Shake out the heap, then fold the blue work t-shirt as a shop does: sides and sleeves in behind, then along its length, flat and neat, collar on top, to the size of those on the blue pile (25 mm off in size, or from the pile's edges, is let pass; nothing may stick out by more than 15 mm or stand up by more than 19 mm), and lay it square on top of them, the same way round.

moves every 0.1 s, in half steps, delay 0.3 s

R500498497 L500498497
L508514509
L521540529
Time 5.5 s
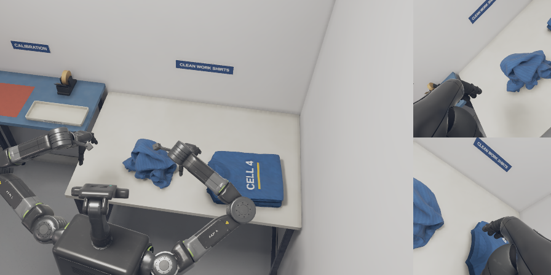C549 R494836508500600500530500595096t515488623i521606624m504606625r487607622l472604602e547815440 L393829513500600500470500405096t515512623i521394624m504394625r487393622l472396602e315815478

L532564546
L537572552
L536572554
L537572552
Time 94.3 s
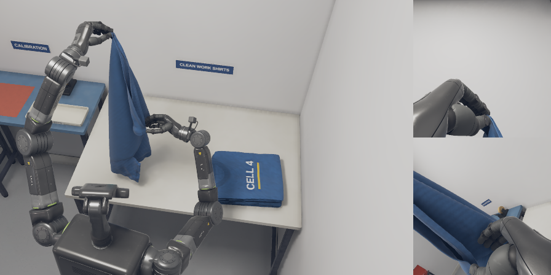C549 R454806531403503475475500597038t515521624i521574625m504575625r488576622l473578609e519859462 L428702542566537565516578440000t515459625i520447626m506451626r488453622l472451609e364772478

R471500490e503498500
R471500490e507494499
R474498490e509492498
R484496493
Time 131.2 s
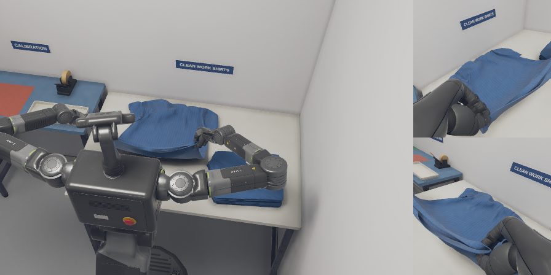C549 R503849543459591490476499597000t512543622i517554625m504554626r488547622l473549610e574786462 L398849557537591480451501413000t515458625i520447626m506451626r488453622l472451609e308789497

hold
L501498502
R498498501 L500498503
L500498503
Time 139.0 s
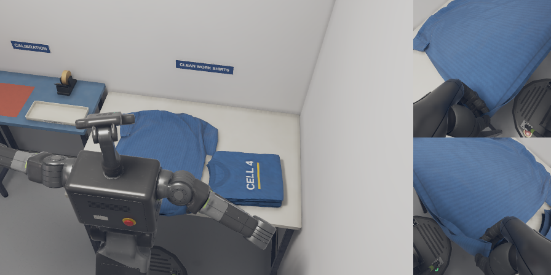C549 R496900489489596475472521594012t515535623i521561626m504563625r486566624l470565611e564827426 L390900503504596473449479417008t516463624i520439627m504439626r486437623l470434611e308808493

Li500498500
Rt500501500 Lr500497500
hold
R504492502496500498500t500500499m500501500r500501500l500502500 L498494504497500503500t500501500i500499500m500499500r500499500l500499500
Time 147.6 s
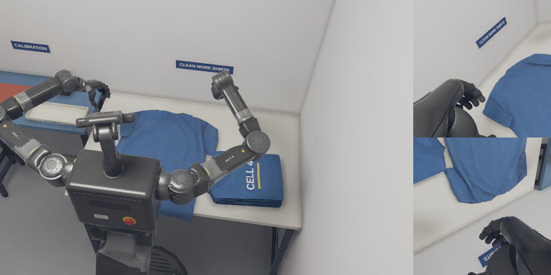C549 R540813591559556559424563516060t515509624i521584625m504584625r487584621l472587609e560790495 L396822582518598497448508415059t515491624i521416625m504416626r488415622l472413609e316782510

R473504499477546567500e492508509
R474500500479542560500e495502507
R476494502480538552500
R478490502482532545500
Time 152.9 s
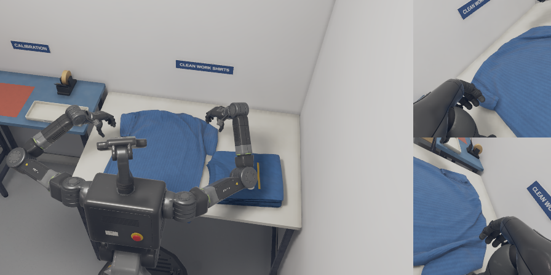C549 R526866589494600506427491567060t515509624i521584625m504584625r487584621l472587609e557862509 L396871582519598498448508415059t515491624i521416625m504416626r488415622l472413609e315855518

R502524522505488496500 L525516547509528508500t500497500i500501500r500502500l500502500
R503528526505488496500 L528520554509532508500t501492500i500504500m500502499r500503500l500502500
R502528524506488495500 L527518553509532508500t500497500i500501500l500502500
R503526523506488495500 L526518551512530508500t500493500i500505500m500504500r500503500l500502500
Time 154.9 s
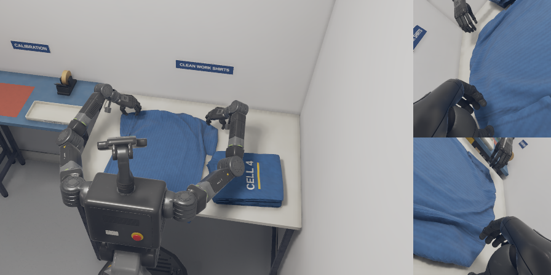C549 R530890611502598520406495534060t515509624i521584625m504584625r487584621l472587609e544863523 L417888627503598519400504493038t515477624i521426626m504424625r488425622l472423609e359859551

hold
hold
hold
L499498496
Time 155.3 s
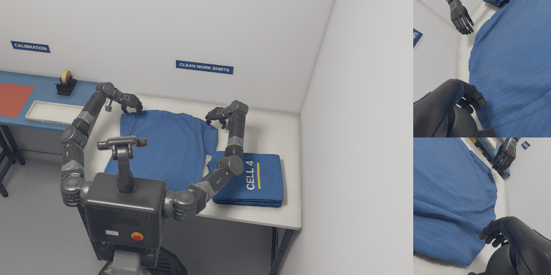C549 R530890612503598521406495533060t515509624i521584625m504584625r487584621l472587609e543862524 L418888629503598520400503496039t515480624i521425625m504426625r488425622l472423609e363857552

hold
hold
hold
R496514498t500501500i500499500r500498500l500498500 L496512498
R492530499t500506500i500497500m500498500r500496500l500496500 L493526498
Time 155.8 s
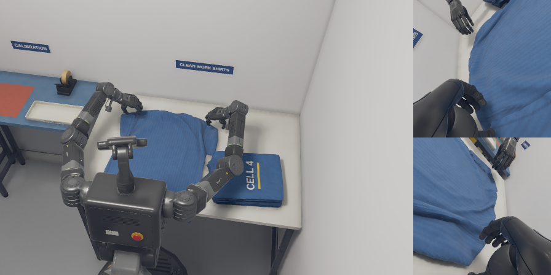C549 R530890612502598521406495533060t515509624i521584625m504584625r487584621l472587609e543862524 L418889629503598520400503496040t515480624i521426625m504426625r488425622l473423609e363857552

R487544500t500502500r500498500l500499500 L492538499502502499500
R486540501t500506500i500497500r500498500l500498500 L493536498e495514497
R489530499t501515498i500492499m500495499 L496528498
R495518497t500502500i500498500m500499500 L497516497
R499510496t500496500i500501500m500499500 L500508497
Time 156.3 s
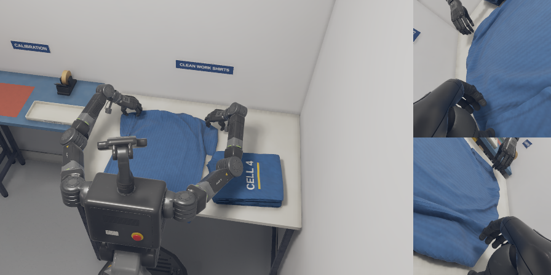C549 R529895612503598521406495533055t515513624i521582625m504583625r487582621l472584610e542865523 L417893629503598520400504496040t515480624i521426625m504426625r488425622l472423609e363860551

R500510497 L500508497
R499512498 L500508497
R499510498 L500508497
hold
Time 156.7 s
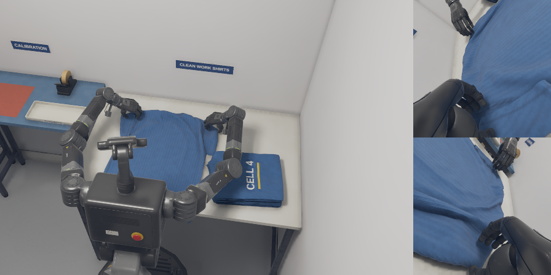C549 R528900612503598521406495533047t515518624i521579625m504581625r487581621l473582610e542867523 L417897629503598521400504497040t515480624i521426625m504426625r488425622l473423609e362861551

R497500497
hold
Rt500505500i500495500m500495500r500495500l500496500 L497498497t500495500i500505500m500505500r500506500l500505500
hold
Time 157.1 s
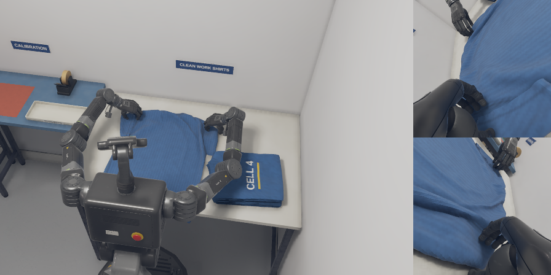C549 R528902612502598521406495533052t515514624i521580625m504581625r487581621l473582610e542868523 L417899629503598521400504496040t515480624i521426625m504426625r488425622l473423609e362862551

Rt500505500m500495500r500495500 Lt500495500i500505500r500506500l500505500
Rt500504500i500496500m500495500r500495500l500496500 Lt500496500i500505500m500505500r500506500l500505500
Rt500504500i500496500m500495500r500495500 Lt500496500i500505500r500506500l500505500
Ri500496500m500495500r500495500l500497500 Lt500496500i500505500m500504500r500506500l500505500
Rt500504500i500496500m500495500r500495500l500496500 Lt500496500i500505500m500505500r500506500l500505500
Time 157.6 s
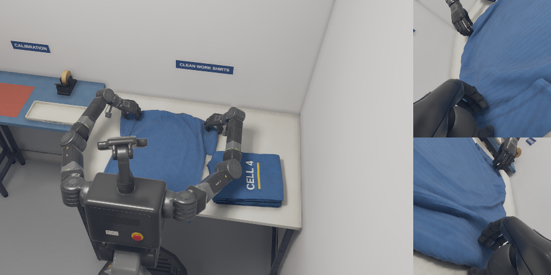C549 R528902612503598521406495533043t515518624i521576625m504576625r487576621l472579610e542869523 L417899629503598521400504497030t515476624i521430625m504430625r488431622l472428609e362862551

Rt500504500i500496500m500495500r500495500l500496500 Lt500496500i500505500r500506500l500505500
Rt500504500i500496500m500495500r500495500l500496500 Lt500496500i500506500m500505500r500505500l500505500
Rt500504500i500496500m500495500r500495500l500496500 Lt500495500i500506500m500505500l500505500
Rt500504500i500496500m500495500r500495500l500495500 Lt500495500m500505500l500505500
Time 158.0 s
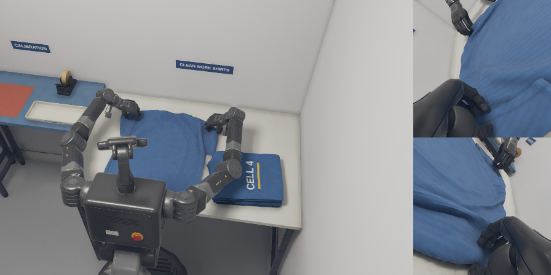C549 R528902612502598521406495533033t515522624i521571625m504570625r487570621l472575610e542868523 L417899629503598521400504497020t515471624i521436626m504435625r488438622l472434609e362862551

Rt500504500i500496500m500495500r500495500l500495500 Lt500495500m500504500
Rt500504500i500496500m500495500r500495500l500494500 Lt500495499i500504499m500501500r500505500l500505500
Rt500504500i500496500m500495500r500495500l500494500 Lt501488496i500508498m500503499r500507500l500506500
Rt499504500i500496500m500496500r500496500l500494500 Lt500499500i500499500m500501500r500500499l500499500
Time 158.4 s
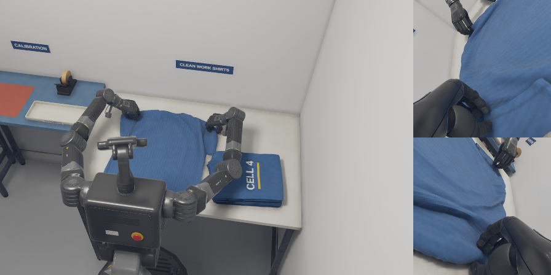C549 R528902612502598521406495533023t515527624i521566625m504563625r487563621l472569610e542868523 L417899629503598521400504497008t515466625i521443626m504442625r488443622l472440609e362862551

Rt499504500i500496500m500497500l500495500
Rt500505500i500496500 Lr500496500
Rt500505500i500496500 Li500499500
Rt501506498i500497499m500497499r500495500l500495500
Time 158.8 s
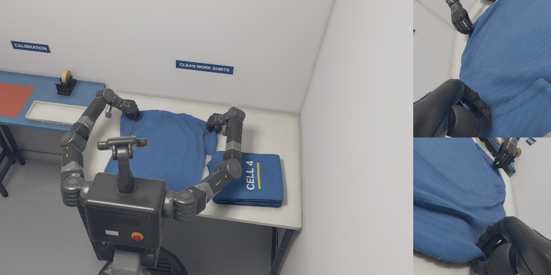C549 R528902612502598521406495533013t515531624i521561625m504557625r487557621l472562610e542868523 L417899629503598521400504497000t516459623i521447625m504445625r488448622l472445609e362862551

Rt502516494i500491497m500494498r500494500l500494500
Rt503525489i499486495m500491497 Lt500495500i500504500m500505500r500505500l500505500
R500498497t503526488i499485494m500491496
Rm501492496 Li500505500m500505500r500506500l501506500
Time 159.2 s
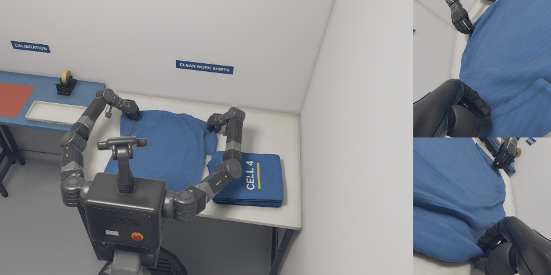C549 R528902612502598521406495533005t515537624i521557625m504555625r487555622l472558610e542868523 L417899629503598521400504497002t515462624i521444625m504444625r488444622l472442609e362862551

Rt503526487i499485493m501491496r500499500l500499500 Lt500495500i500505500m500505500r500506500l501506500
Rt503526487l500498500 Lt500495500i500506499m500505500
Rr500499500 Lt500494499i500506498
Lt501490496i499507497m500503498
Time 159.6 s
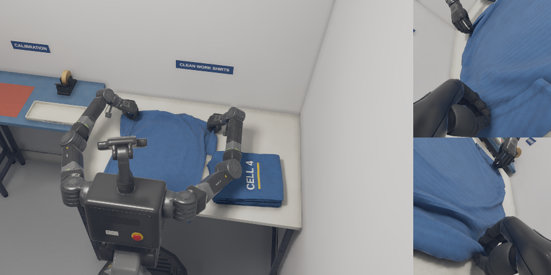C549 R528902612502598521406495533000t516540623i521556625m503553625r487551621l472553610e542868523 L417899629503598521400504497000t515459625i521447626m504449625r488448622l472446609e362862551

Ri499484494r500499500 Lt502477491i498514494m501507496
Lt504467485i497519491m501509495
Rt503526487 Lt504465484i497520491m501510495
Rt503527487 Lt504467484
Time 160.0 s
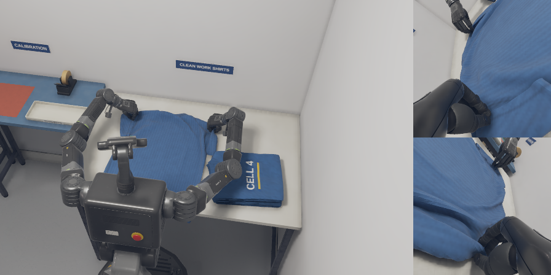C549 R528902612502598521406495533000t516541623i521556625m503553625r487550621l472551610e542868523 L417899629503598521400504497000t515459626i522449626m504452626r488453622l473451609e362862551

Ri497484493 L500496497500500503500t504470486i496518492m501509495r500499500
L502494499499498506500t503482492i497510496m500503497r500496500l499497500
Ri498483493m501490496r500499500 L503490497499498508500t501495497i497506497m500501498r500497500l500497500
L505488496500498510500t500509500i498496499m498493499r500490501l500492500
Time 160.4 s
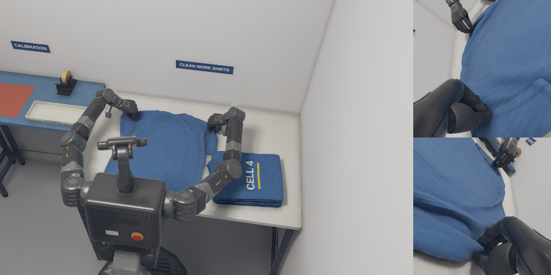C549 R528902612502598521406495533000t516541623i523556625m503553625r487549621l472551610e542868523 L417899629503598521400504497000t514453624i523449626m504452626r488453622l473451609e362862551

L503488495500498510500t500504500i499502499m499498500r500498500l500497500
Rt503527487l500499500 L505488496500498510500t500507500i500496499m500493500r500494499l500495500
Rm502491495 L503486497500498510500i500497500m500496500r500498499l500496500
L505488496499500511500t501509500i500491500m500491500r500493500l500492500
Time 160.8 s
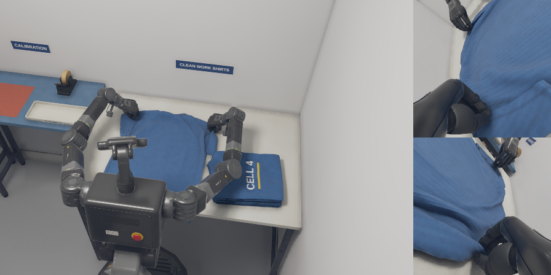C549 R528902612502598521406495533000t516541623i520556625m503552626r487548622l472551610e542868523 L417898629498598520400499496000t515456624i522447626m504450625r488449622l473447609e363860551

Ri500482493 L503488495499500511500t500503500i500497500m500497500r500497500l500496500
L505488496499498511500t500507500i500494500m500494500r500493500l500493500
Rm500490495 L503488497502498512500t500503500i500497500m500497500r500496500l500497500
Rt502528487r500499500 L505496496500498513500t500508500i500492500m500492500r500492500l500492500
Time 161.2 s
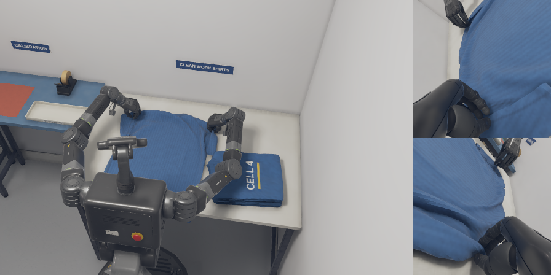C549 R528902612502598521406495533000t516541623i520556625m504552626r487548621l472550610e542868523 L418896629492598520400493494003t515462624i521444625m504444625r488444621l472442609e364858552

L505500496500498516500t500503500i500497500m500497500r500497500l500497500
Rm501490495l500499500 L505502496498498517500t500507500i500493500m500493500r500493500l500493500
Rt502527486 L505500496499498518500t500503500i500497500m500498500r500497500l500497500
Rm502489495 L505502496499498518500t500508500i500493500m500493500r500493500l500493500
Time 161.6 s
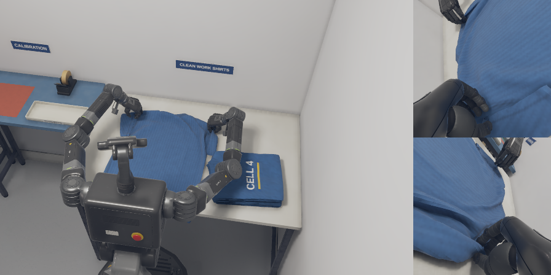C549 R528902612502598521406495533000t517542623i525555626m503552626r487548622l472550610e542868523 L418895628484597520401484494017t515469624i521437625m504437625r488436622l472434609e366856553

L503502497500498516500i500494500m500494500r500494500l500494500
L500504497500500510500t500505500
L497506497
L497508497
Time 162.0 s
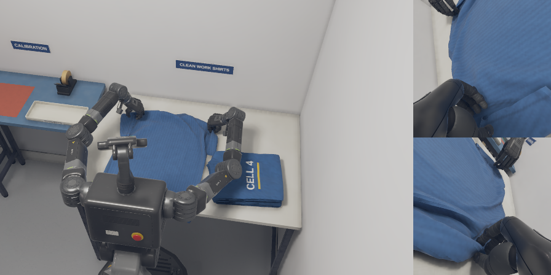C549 R528902612502598521406495533000t517542623i525556626m504552626r487547621l472549610e542868523 L419895628472594519404473492030t515475624i521431625m504431625r488430622l472428609e371853554

L497510497
L496510498
L496508498
L490502500
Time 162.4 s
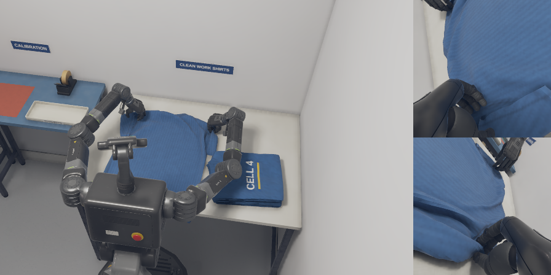C549 R528902612502598521406495533000t518542623i525556626m505552626r487547621l472549610e542868523 L419896628468593519405469492039t515480624i521426625m504426625r488425622l472423609e372853554

L486500499
L482498499
L482498499
L483496501
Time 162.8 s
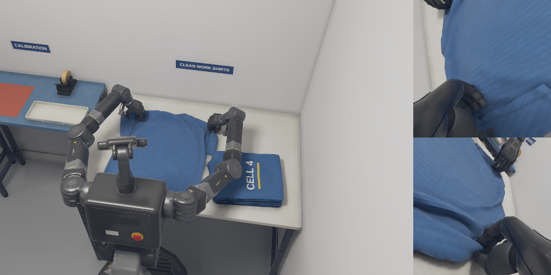C549 R528902612502598521406495533000t518542623i525556626m505552626r487547621l472549610e542868523 L418899628468593519405469492039t515480624i521426625m504426625r488425622l472423609e372854554

L484498500
L483498498
L483498498
hold
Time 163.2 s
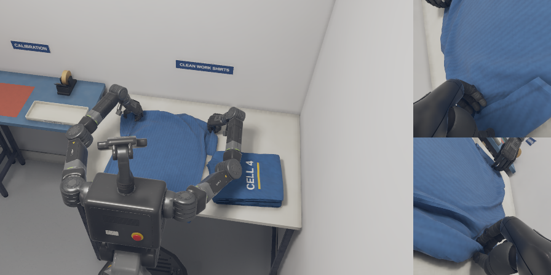C549 R528902612502598521406495533000t518542623i525556626m505552626r487547621l472549610e542868523 L415899629468593519405469492039t515480624i521426625m504426625r488425622l472423609e370855554

hold
hold
hold
hold
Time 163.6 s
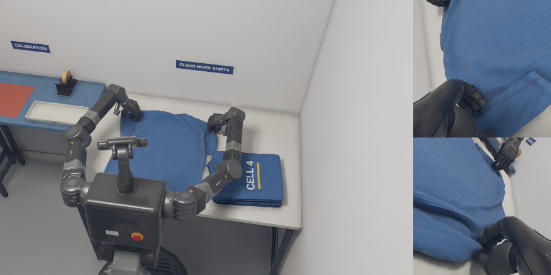C549 R528902612502598521406495533000t518542623i525556626m505552626r487547621l472549610e542868523 L412899629468593519405469492039t515480624i521426625m504426625r488425622l472423609e368855554

L499498498499500493500
L496500498500502487500
L493502498502502483500
L495504497502504483500
L497502497501504482500
L496502498499504483500
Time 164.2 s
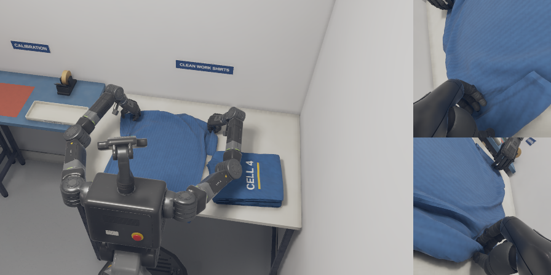C549 R528902612502598521406495533000t518542623i525556626m505552626r487547621l472549610e542868523 L412899629473594519404474493039t515480624i521426625m504426625r488425622l472423609e368855553

L496502498502504483500
L496502498502504483500
L496502498502504483500
L496502498500502484500
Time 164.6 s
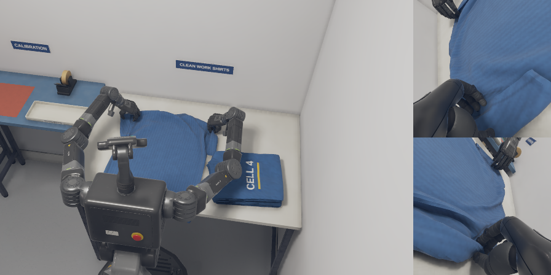C549 R528902612502598521406495533000t518542623i525556626m505552626r487547621l472549610e542868523 L412900629483597520401484495039t515480624i521426625m504426625r488425622l472423609e364858552

L496500498
L497500497499500496500
hold
Lt500498500i500502500m500502500r500502500l500502500
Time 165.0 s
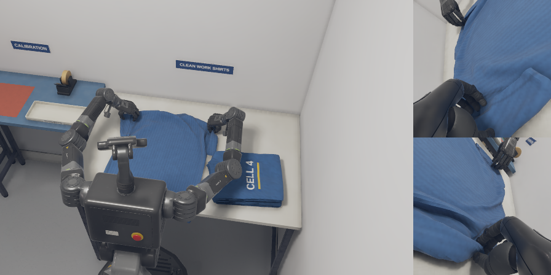C549 R528902612502598521406495533000t518542623i525556626m505552626r487547621l472549610e542868523 L412901629494598521400494497039t515480624i521426625m504426625r488425622l472423609e362861551

Lt501494499m500501500r500506500l500506500
Lt501488498i499506499m500503499
Lt501485497i499507499m500504499r500504500
Lt501486497i499508499m500504499r500502500l500502500
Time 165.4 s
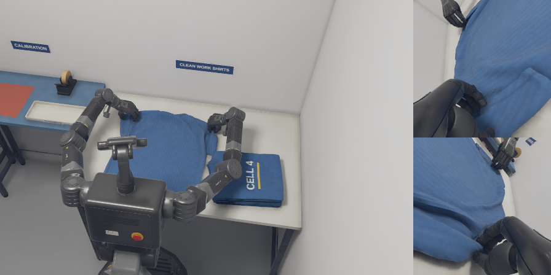C549 R528902612502598521406495533000t518542623i525556626m505552626r487547621l472549610e542868523 L412901629496598520400496497037t515479624i521427625m504427625r488426622l472424609e361862551

Lt501488497i500507499m500505500r500503500l500503500
Lt501491498i500506499m500505500r500504500l500504500
Li500505499m500505500r500504500l500504500
Li500504499m500504499r500504500l500504500
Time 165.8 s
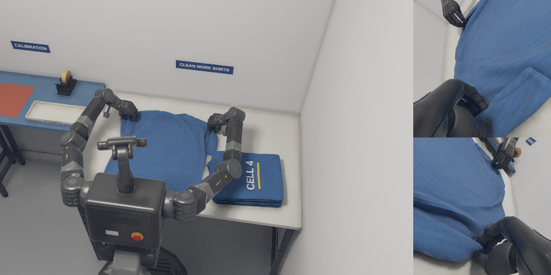C549 R528902612502598521406495533000t518542623i525556626m505552626r487547621l472549610e542868523 L412901629496598520400496497015t516463621i520435624m504431624r488431622l472430609e361862551

Li500503500m500503500r500504500l500504500
Lt500498500m500503500r500504500l500504500
Lt500495499i500503500m500503500
Lt500492497i500506498m500504499r500503500l500502500
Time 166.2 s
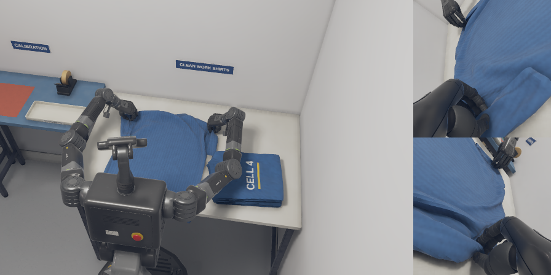C549 R528902612502598521406495533000t518542623i525556626m505552626r487547621l472549610e542868523 L412901629496598520400496497003t517457620i521441623m504436624r488436622l472435609e361862551

Lt501490496i500508498m500504499l500502500
L497498497t501487495i500510497m500505499r500502500l501502500
Lt502484493i499512496m500505499r500502500l501502500
Lt502484492i499513495r500502500l500502500
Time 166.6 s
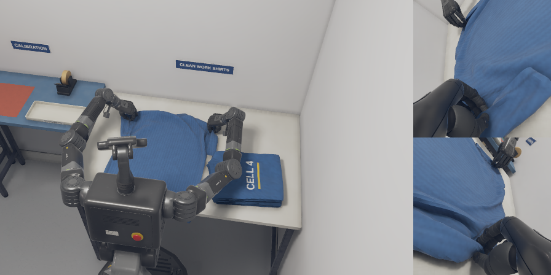C549 R528902612502598521406495533000t518542623i525556626m505552626r487547621l472549610e542868523 L412901629496598520400496497000t517455620i521441624m504440624r488440622l472438609e361862551

L499498498t502483492i499515495m500505499r500503500l500503500
Lm501505498
Lt502482491r500502500l500502500
Lt502481491i500516494m500505498r500502500l500502500
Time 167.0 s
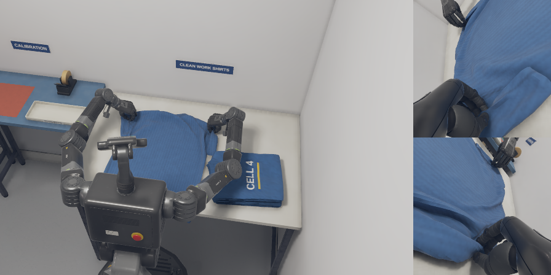C549 R528902612502598521406495533000t518542623i525556626m505552626r487547621l472549610e542868523 L411901629496598520400496497000t516454620i520441624m504443624r488443622l472441609e361862551

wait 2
Lt501481490i498517493m501506498r500501500l500501500
Lt501481490r500501500
Ll500501500
Li498518493r500501500
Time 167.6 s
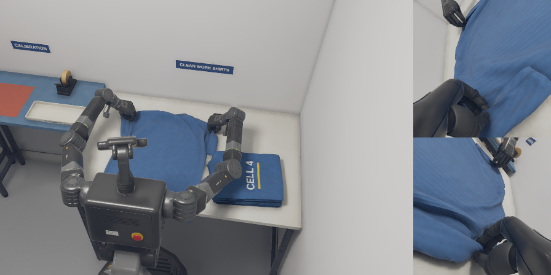C549 R528902612502598521406495533000t518542623i525556626m505552626r487547621l472549610e542868523 L411901629496598520400496497000t517453621i522441625m504444624r488446622l472444609e361862551

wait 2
Lt502480490
R499494498 L499494498
R500488500 L494482499502500496500l500501500
R501480504 L493472501502500493500i500519493r500501500e494484502
R502476506 L490466500501498492500m500506498
R501474504 L490466500499498493500
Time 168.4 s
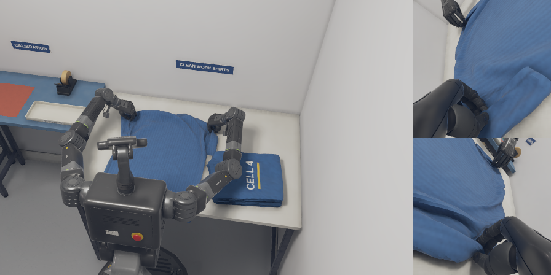C549 R528902612502598521406495533000t518542623i525556626m505552626r487547621l472549610e542868523 L411901629496598520400496497000t516453621i520440626m505445624r488447622l472445609e361862551

R503476503 L490468500499498493500t502479489m500506497
R504476505 L486470501501498492500i500519492r500501500l500501500
R505476506504500505500 L477474503503496487500
R505476506508500509500 L467478504503494485500
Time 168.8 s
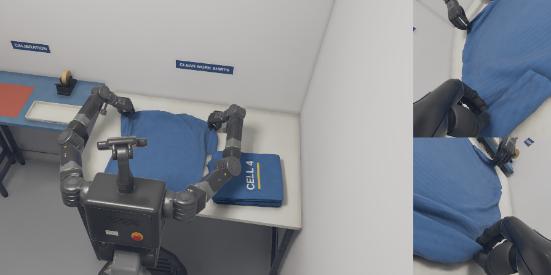C549 R528898614502598521406495533000t518542623i525556626m505552626r487547621l472549610e541866524 L410895630500598521400501496000t516453621i520441626m504446624r488448622l472446609e359859551

R505478506509502514500 L461482506505492483500t502479489
R505478506509502514500 L464480506505494483500
R506478508507502512500 L464480506506494485500
R506478508507502512500 L465482505504494486500
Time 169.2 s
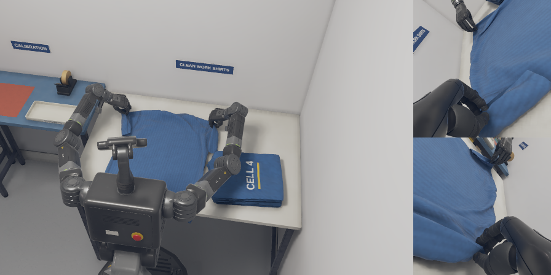C549 R529894615499597523406491533000t518542623i525556626m505552626r487547621l472549610e540863525 L405891631508597522401509493000t517453621i521441626m504446624r488449622l472447609e356859550

R506478508507504512500 L463482505504492486500
R505478506507502512500 L463482505503492485500
R507478505509502514500 L463480505505492483500
R505478506509502514500 L464480506505492483500
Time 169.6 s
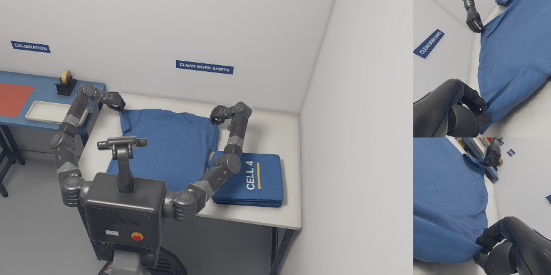C549 R530890617491596528408481534000t518542623i525556626m505552626r487547621l472549610e540862526 L399887633516595526402519490000t517453621i521441626m504446624r488449622l472447609e351860547

R505480506507502512500 L465482505506492485500
R504482505508502509500 L470484504503494487500
R503488500 L483490501
L494494499500500497500
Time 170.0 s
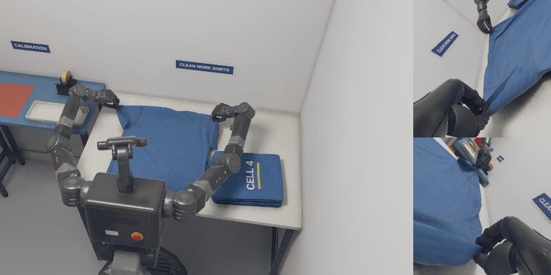C549 R531887619484593532410473534000t518542623i525556626m505553626r487547621l472549610e540861526 L393884634524593529405529486000t517453621i521441626m504446624r488449622l472447609e348861545

hold
hold
hold
hold
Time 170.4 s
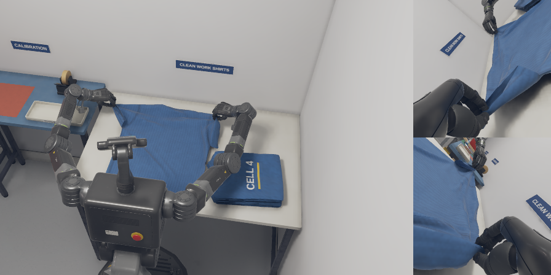C549 R531885620481591536411468534000t518542623i525556626m505553626r487547621l472549610e540860526 L389882635529591531408534484000t517453621i521441626m504446624r488449622l472447609e346862545

hold
R497496497
hold
hold
R499498496
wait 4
